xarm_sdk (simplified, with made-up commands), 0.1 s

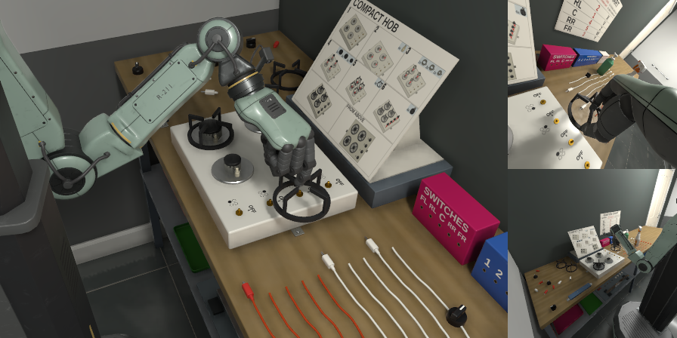R 64 -486 958, -8 -6 -100, -79 -61 10, 17, tips 19 31 148, 21 81 150, 8 54 76, -13 51 67. Base. Camera -621 -313 1559, 76 -12 -64, -15 -99 1
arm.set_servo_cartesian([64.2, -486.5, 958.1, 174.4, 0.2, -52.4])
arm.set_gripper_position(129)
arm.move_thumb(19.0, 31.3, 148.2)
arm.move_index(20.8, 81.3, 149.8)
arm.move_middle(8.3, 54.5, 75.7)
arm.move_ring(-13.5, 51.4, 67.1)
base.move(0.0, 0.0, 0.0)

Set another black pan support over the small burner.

arm.set_servo_cartesian([106.2, -452.9, 966.7, 174.8, 0.5, -46.0])
arm.set_gripper_position(14)
arm.move_thumb(21.5, 55.6, 141.3)
arm.move_index(23.8, 57.8, 142.6)
arm.move_middle(8.4, 54.1, 76.0)
arm.move_ring(-13.4, 50.5, 67.6)
